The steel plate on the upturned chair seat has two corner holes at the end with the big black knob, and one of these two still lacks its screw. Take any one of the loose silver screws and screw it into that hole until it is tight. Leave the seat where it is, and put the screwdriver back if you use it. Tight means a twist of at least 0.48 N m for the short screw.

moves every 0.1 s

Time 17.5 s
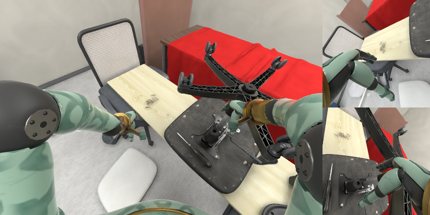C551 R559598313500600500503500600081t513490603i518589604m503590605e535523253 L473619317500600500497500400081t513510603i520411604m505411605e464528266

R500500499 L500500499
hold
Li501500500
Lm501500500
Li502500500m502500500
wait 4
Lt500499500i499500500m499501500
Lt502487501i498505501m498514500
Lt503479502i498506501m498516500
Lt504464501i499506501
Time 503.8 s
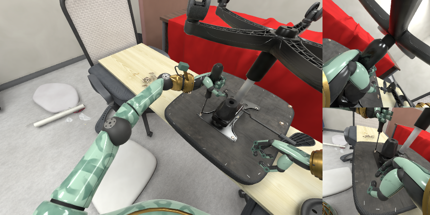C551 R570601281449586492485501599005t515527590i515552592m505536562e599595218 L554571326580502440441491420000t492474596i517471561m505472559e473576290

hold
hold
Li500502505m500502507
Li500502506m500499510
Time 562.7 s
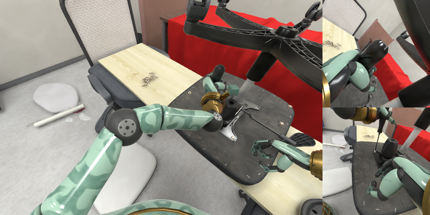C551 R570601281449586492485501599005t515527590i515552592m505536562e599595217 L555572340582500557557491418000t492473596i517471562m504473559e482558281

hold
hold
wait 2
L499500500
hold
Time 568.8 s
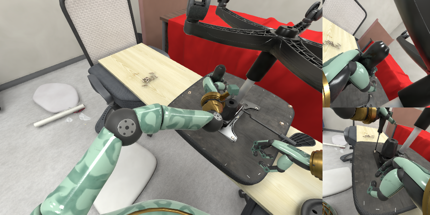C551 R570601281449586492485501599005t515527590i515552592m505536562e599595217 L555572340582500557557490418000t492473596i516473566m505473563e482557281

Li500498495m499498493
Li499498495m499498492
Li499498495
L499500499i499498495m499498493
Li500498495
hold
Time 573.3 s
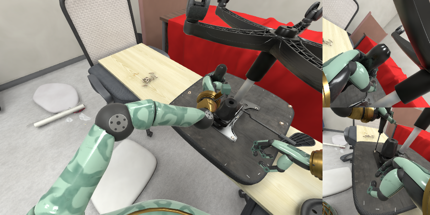C551 R570601281449586492485501599005t515527590i515552592m505536562e599595217 L555571340587500550550491414000t492473596i516474572m504472571e478555282

L497501502499485500500e518513495
L498500499
L499500499500499500500
hold
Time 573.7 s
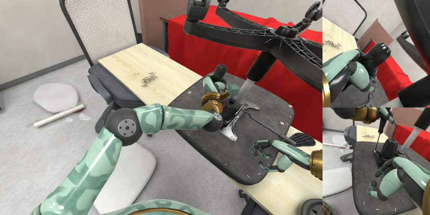C551 R570601281449586492485501599005t515527590i515552592m505536562e599595217 L555571341582500557557490419000t492473596i516474572m504472571e482557281

hold
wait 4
L499500500
hold
hold
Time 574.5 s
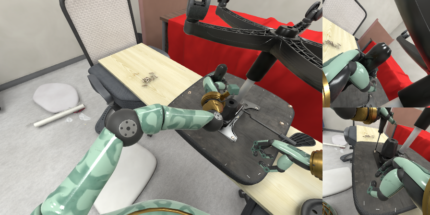C551 R570601281449586492485501599005t515527590i515552592m505536562e599595217 L555572341582500557557490418000t492473596i516474572m504472571e483557281

hold
Li500499494m500501491
Lm500501490
Li500499494m500501491
Li500498495m500500491
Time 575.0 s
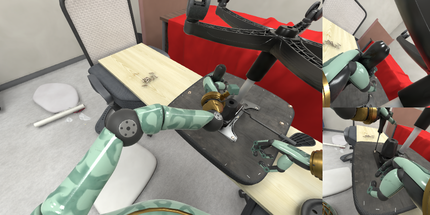C551 R570601281449586492485501599005t515527590i515552592m505536562e599595217 L555572341582500557557490418000t492473596i516473566m504473563e483557281

Li501498494m501499491
Li501498494m501499491
Li501498494m501498492
Li501498494m501497494
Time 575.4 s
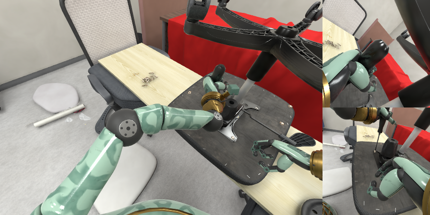C551 R570601281449586492485501599005t515527590i515552592m505536562e599595217 L555572341582500557557491418000t492473596i517472562m505473559e483557281

Lm500497495
hold
hold
L500499496500507499500
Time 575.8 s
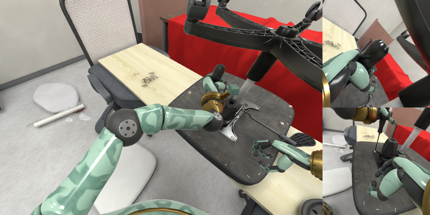C551 R570601281449586492485501599005t515527590i515552592m505536562e599595217 L555572340583500556556491418000t492473596i517472562m505472559e483557281

L501499494500515499500
L501500493500523499500
L502501490500529500500
L501501488500532500500
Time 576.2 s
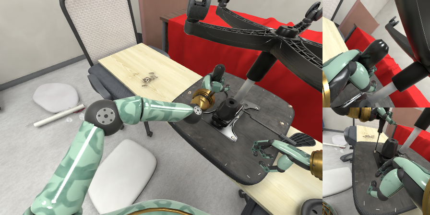C551 R570601281449586492485501599005t515527590i515552592m505536562e599595217 L557572336598500522522491403000t492473596i517471562m505472559e472556286

L500501488499533499500
L499500488499533499500
L498500488500533500500
L496501490500533500500
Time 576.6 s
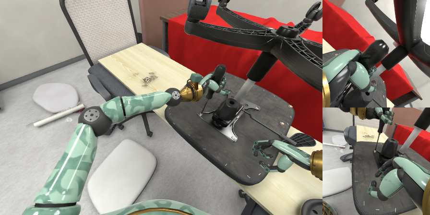C551 R570601281449586492485501599005t515527590i515552592m505536562e599595217 L557572330598501478478490403000t492473596i517471562m505472560e461568291

L493501491500531500500
L493501491500526499500
L495500491500519498500
L497500493499510499500
